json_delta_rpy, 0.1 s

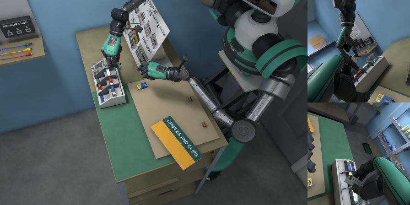R 623 -169 1040, 1 0 -100, 67 75 1, 9, tips 15 34 124, 24 58 126, 6 58 125, -10 42 56, -22 41 51. L 498 -94 1001, 42 -42 -81, -65 48 -59, 41, tips 15 -8 125, 15 -84 125, 6 -44 74, -10 -40 66, -21 -39 60. Base. Camera 756 674 1926, -21 -53 -82, -94 34 3

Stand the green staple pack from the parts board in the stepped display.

{"right": {"position": {"x": 10.3, "y": -4.0, "z": -3.8}, "rotation": {"roll": -0.6, "pitch": 0.7, "yaw": -5.8}, "grip": 0.00}, "left": {"position": {"x": -0.8, "y": -1.7, "z": -6.1}, "rotation": {"roll": 5.1, "pitch": -2.2, "yaw": -2.0}}}
